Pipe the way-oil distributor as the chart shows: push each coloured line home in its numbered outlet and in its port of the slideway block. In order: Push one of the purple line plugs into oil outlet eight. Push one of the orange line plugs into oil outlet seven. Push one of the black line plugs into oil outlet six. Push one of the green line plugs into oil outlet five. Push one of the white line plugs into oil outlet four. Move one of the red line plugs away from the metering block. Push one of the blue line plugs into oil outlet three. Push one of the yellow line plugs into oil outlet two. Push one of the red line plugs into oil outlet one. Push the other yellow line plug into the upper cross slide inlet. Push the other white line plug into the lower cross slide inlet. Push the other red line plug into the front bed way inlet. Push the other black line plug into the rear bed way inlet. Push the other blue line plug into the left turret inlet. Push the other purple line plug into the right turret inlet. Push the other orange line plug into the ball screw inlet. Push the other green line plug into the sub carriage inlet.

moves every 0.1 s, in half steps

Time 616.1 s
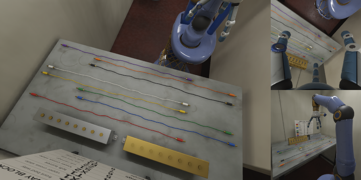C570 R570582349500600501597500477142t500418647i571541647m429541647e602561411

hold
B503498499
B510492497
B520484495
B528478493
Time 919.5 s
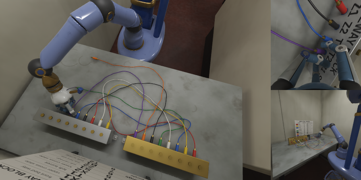C570 R422656281516588455462463415034t500528602i520512646m480511645e468584365

R504482532
R502490516500500500500m499501501
R500498506
hold
hold
hold
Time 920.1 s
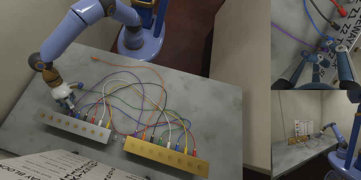C570 R423654285516588454462463415036t500528603i521512646m479512646e470581369

Ri490494500m510494500
Ri485491494m515491494
Ri484491493m515491493
Ri484490491m516491491
Ri487492493m513492493
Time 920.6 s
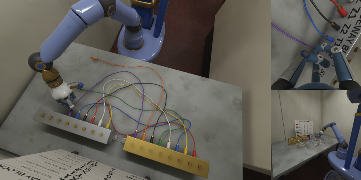C570 R423654285516588455462463415014t500528603i507504642m492504642e470581369

Ri486493492m513493493
Ri484494490m515494491
hold
Rt500500499
Rt500500498i485495490
Rm515495491
Ri485494490
R502498501
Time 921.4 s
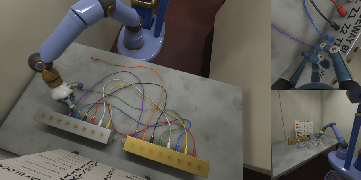C570 R423654284516588454462463415011t500528601i506500642m494501642e470581369

R500498496t500500501m515495491
R496500488m515495491
R494500482t500500502
R495500481i485499491m514499492
R495502481i485502493m513502494
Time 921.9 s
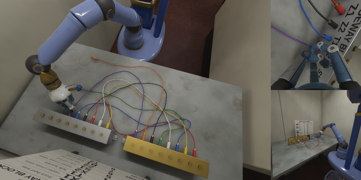C570 R422654282516588455462463415017t500528603i507491639m494491639e468583366

R494502478t500500498i486505494m512505495
R495502476i487507496m511507497
R495502476i488509497m510509498
R496502479
R495502481
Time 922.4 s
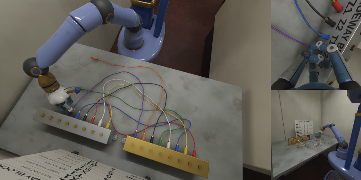C570 R421654279516588455462464415021t500528601i506488638m493488638e467586364

hold
Rt500500502
hold
R498502484
R499502487t500489516i495513495m504512495
R502502496t500467529i502518494m499518494
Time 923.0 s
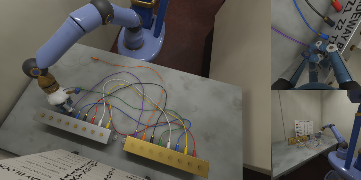C570 R421654278516588455462464415022t500528603i506487637m493487637e467587364

R505502509t500464526i508523493m493523493e514486508
R505498519t500467515i513525493m488525493
R507496525t500475508i510515496m489517495
R506488522t500485504i504505502m495505501
R506476518i500498504m500498504
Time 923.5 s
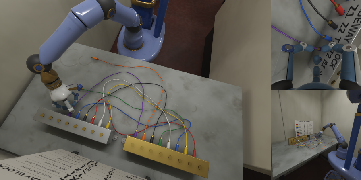C570 R422653283516587454462463415028t500482633i519513629m480514629e470582367

R506464518
R507454525500504500500m502497502
R512454548501520503500
R515462572504536506500
R520478587506546507500
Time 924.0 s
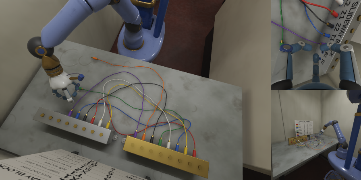C570 R425644291510588453454462420024t500480633i517510632m482510633e478572378

R519498595508554508500
R518510597508556506500
R518514597510556506500
R518516597513556505500
R518516597511556505500
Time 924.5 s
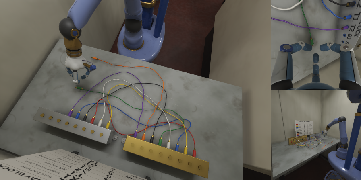C570 R430645320480591463421462452024t500480633i517510632m483510633e492561402

R516518596511558505500
R516518596514558504500
R516518596514558502500
R515520593514556502500
R512526590513554499500
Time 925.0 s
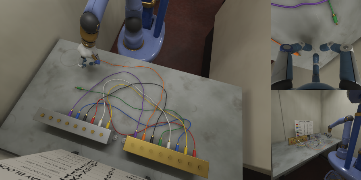C570 R434650346464592487407463494024t500480633i517510632m483510633e494560419

R512532581513552499500
R510538565512546498500
R508538547509538499500
R506536533507526499500
R504528521505516498500
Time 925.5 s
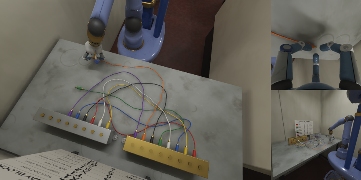C570 R436659363463593508411463526024t500480633i517510632m483510633e495560419

R500514511
R498504504
hold
hold
Rt500507503
Rt500513504
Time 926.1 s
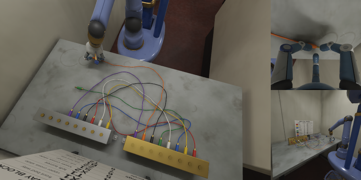C570 R436661364464593510412463528024t500480633i517510632m483510633e494560417

Rt500518496
Rt500523486
Rt500522485
Rt500520483
Rt500517482
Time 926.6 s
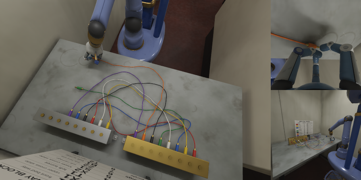C570 R436661364464593510412463528019t500512621i517510632m483510633e494560417

Rt500516481
hold
hold
R502502501t500501496
R506504500t500500498
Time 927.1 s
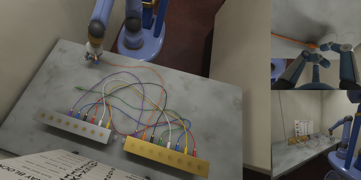C570 R437661364464593510412463528030t500528602i517510632m483510633e494560417

R509506499502502501500
R510506502
R510506502t500500501
R508506501t500501502
R508506501
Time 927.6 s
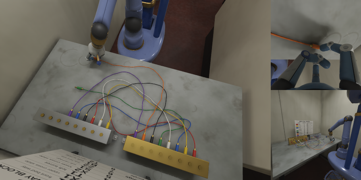C570 R439663365464593511412462529029t500528601i517510632m483510633e495560417

R508508501t500500498
R508508501
R506510500502502501500
R504510500
R503510499
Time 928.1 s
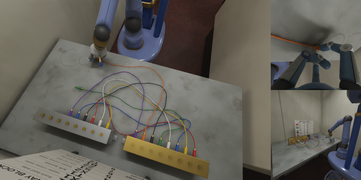C570 R441665365464592512412462529030t500528599i517510632m483510633e495560415

R502510501t500500501
R500508500
R500508500t500500502
R500506500t500500502
R500506500
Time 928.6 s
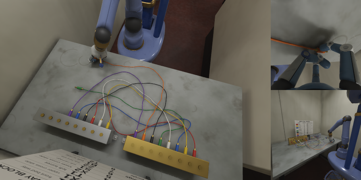C570 R441668365464592512412462529030t500528601i517510632m483510633e495560414

R500506500t500500498
R500508500
R500506500
R500500500
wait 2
Rt500500501
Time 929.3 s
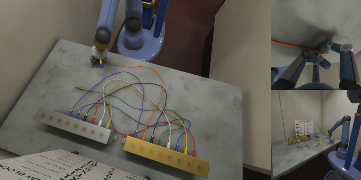C570 R441669365464592512412462529030t500528599i517510632m483510632e494560413

Rt500500502
hold
hold
R500498500t500500498
Rt500499497
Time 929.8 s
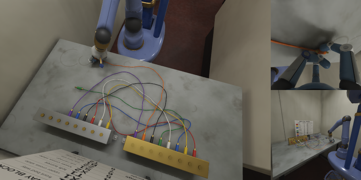C570 R441669365464592512412462529030t500528601i517510632m483510633e494560413

R500498500
hold
Rt500500501
hold
Ri498498501m502499501
Rt500501502i495497502m505497502
Rt500501502i492495496m509495495
Ri491495494m510494493
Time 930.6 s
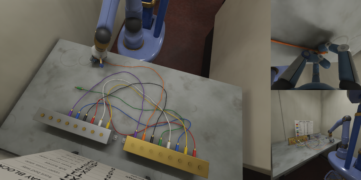C570 R441669365464592512412462529023t500528601i513507632m487507632e494560413

Rt500500498i490495492m508495493
Ri490496492
Rt500499498i489498492
Ri488500492
Ri487501492m508499496
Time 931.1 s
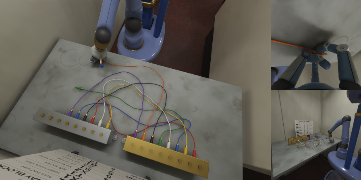C570 R441669365464592512412462529020t500527599i511505629m486503630e494560413

Rt500500501i487501492
hold
hold
hold
R500482500500498500500
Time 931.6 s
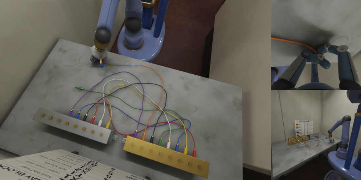C570 R441668365464592512412462529020t500527600i509508629m486502630e494560413

R498464499498494499500
R498448495496482498500
R495442485494468500500
R486446461492458499500
R476458438490450498500
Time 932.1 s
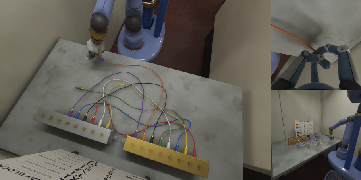C570 R439655358464593497407464507020t500528600i509508629m486502630e495560425

R471478420490448498500
R468492415488446497500
R467498413489446495500
R467498414489448495500
R467500414489448495500
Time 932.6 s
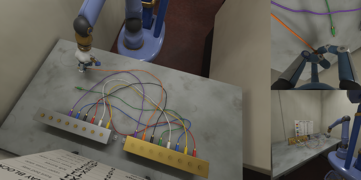C570 R431653335476593473413467464020t500527600i509509629m486502630e493560411

R465500412490446494500
R465500412490446492500
R465500412490446492500
R467500413490446492500
R467500414493446491500
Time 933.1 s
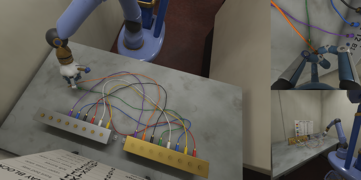C570 R423652311500592461438470427021t500528600i509509629m486502630e485567385

R467504414493448491500
R471508420494454489500
R475512431495466491500
R480516439496478494500
R484516454497488497500
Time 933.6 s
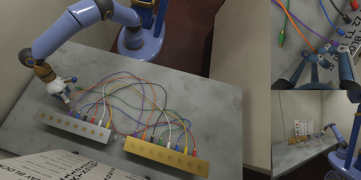C570 R417654293519591462462471412020t500527600i509509629m486502630e467583367

R490516468
R494512482
hold
hold
hold
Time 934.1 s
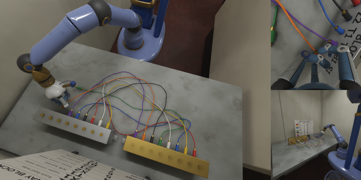C570 R415657288520590462464471412021t500528600i509509629m486502630e464588364

hold
hold
hold
R505500515501502507500
R510498532503506514500
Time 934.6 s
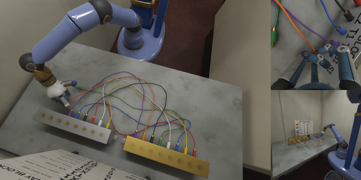C570 R416657290517591462464470412021t500527600i508509629m486502630e466586365

R517496553503508523500
R519500564504510528500
R518514560504510528500
R514530545506510526500
R507536525506508522500
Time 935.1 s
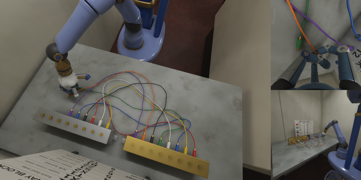C570 R419661304492593464464464414021t500528600i508510629m486501630e481572376

R503532508504506517500
R499520502
hold
hold
hold
hold
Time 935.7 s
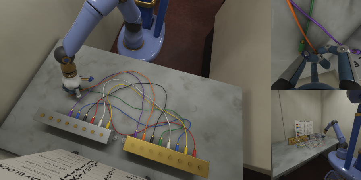C570 R419665305486593466465463414021t500527600i508510629m486501630e483572376

R501504498
R501510498
R501512498e504504491
R500508500
R500506500
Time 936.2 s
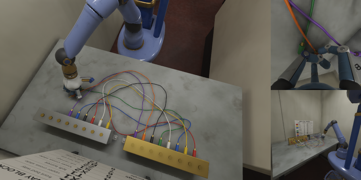C570 R419667305486593466464463414021t500528600i508510629m486501630e484573374

R500506500
R500506500
R500506500499500502500
R500506500
R500506500
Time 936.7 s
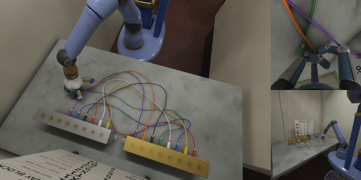C570 R419669305485593465465462414021t500527600i508510629m486501630e483573374

R500506500
R500506500
R500508500
R500500500
hold
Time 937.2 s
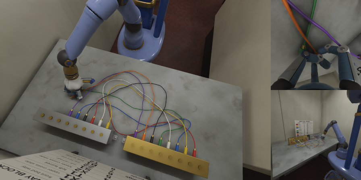C570 R419669304485593465465462414020t500528600i508510629m486501629e483573373

Ri492496494
Rt500500501
Rt500501502
hold
R500498500t500500498
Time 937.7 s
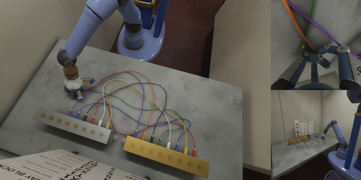C570 R419669304485593465465462414021t500528602i509510629m486501629e483573373

hold
R500496500
hold
hold
hold
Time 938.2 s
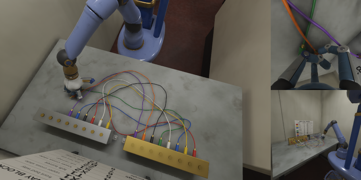C570 R419669304485593465465462414020t500528599i509509629m486501629e483573373

R500482500t500485519i501497504m504505504
R500464500t500458532i507500505m499508504
R498448495t500460528i510501504m496511503
R496444490501500498500t500471517i509501502m495510501
R492472484t500484507i505501500m496504500
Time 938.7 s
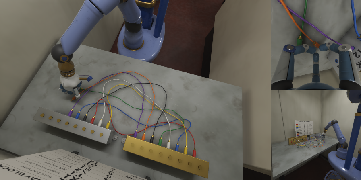C570 R419660304485593465465462414014t500491629i516509634m485509633e485571376

R490502478i500500499m499500500
R494512484t500495501m500497499
Rt500498499i498500499
R500500500
hold
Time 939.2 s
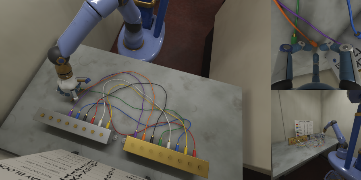C570 R417660301486593466464463414024t500480633i518510633m482510633e483573373

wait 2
Rt500506504
Rt500512505
Rt500517497
Rt500523487
Rt500522485
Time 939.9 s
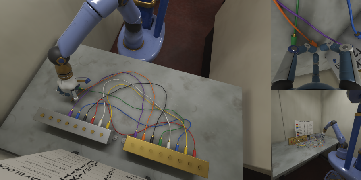C570 R417660300486593466464463414015t500494634i517510633m482510633e483573373

Rt500520484
Rt500518482
Rt500516481
Rt500512485
hold
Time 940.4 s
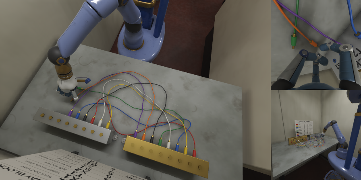C570 R417660300486593466464463414028t500526605i517510633m482510633e483573373

hold
R501502503500504500500t500500498
R503506503500512500500t500500499
R503508503500518500500
R503510503500520500500t500500501
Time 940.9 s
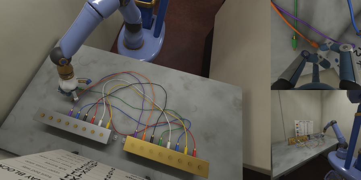C570 R418661301483593467458463417030t500528601i517510633m482510633e485573373

R505510504500520500500t500500502
R505510504500520500500
R503510503500522500500t500500498
R503510503500522500500
R503510503500520500500
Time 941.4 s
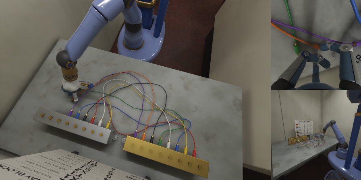C570 R419664302477593470442463427030t500528600i517510633m482510633e489574371

R503510503500518500500
R502510501500512500500
R502512501t500500501
R502512501500502500500
R499510502t500500502
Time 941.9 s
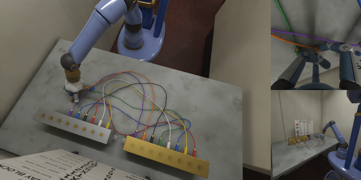C570 R419667303474593473436463433030t500528600i517510633m482510633e491575369

R500508500t500500502
R500506500
R500506500t500500498
R500506500
R500506500
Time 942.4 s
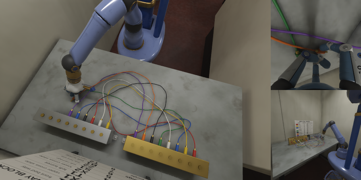C570 R419669303474593473436463433030t500528600i517510633m482510633e490575368

R500506500
R499506502
R500500500t500500501
hold
Rt500500502
